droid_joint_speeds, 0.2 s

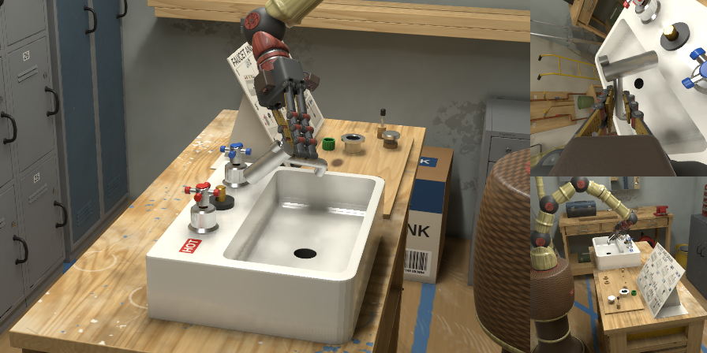R joints -30 22 28 84 45 78 -71, 386 429 1061, -64 43 -64, 70 -1 -71, 18. Torso joints 246. Base. Camera -469 1630 1606, 57 -73 -37, -79 -62 2

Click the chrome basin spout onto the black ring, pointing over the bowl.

[0.11, 0.15, -0.01, -0.05, 0.42, 0.22, 0.34, 1.00, 0.000, 0.000, 0.000, 0.00]
